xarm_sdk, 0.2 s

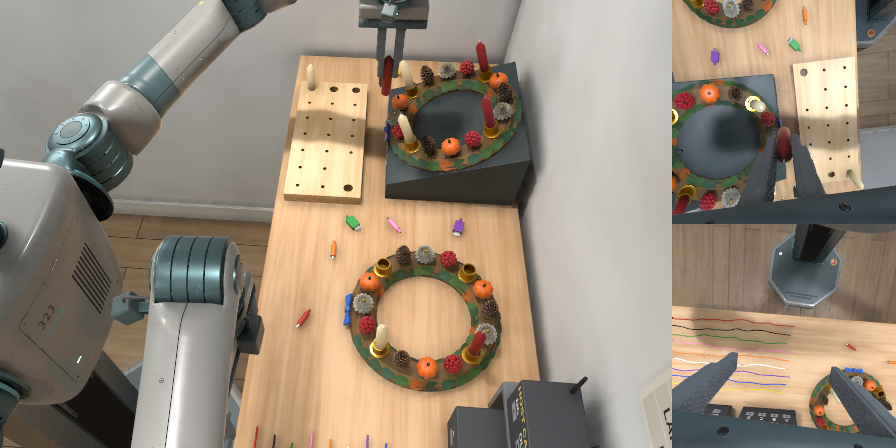R 413 -101 377, 0 0 -100, 0 100 0, 128. L 545 615 290, 0 0 -100, -100 -10 0, 19. Base. Camera 578 -341 1091, -9 57 -82, 99 14 -1
right.set_servo_cartesian([412.8, -100.9, 377.2, -179.9, -0.2, -180.0])
right.set_gripper_position(850)
left.set_servo_cartesian([545.1, 615.0, 289.8, 179.8, 0.2, -84.5])
left.set_gripper_position(127)
base.move(0.0, 0.0, 0.0)

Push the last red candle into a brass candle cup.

right.set_servo_cartesian([412.6, -101.0, 377.6, -180.0, -0.2, -180.0])
left.set_servo_cartesian([586.9, 553.2, 290.8, 180.0, 0.1, -85.5])
left.set_gripper_position(0)
base.move(-0.2, 0.2, 0.0)
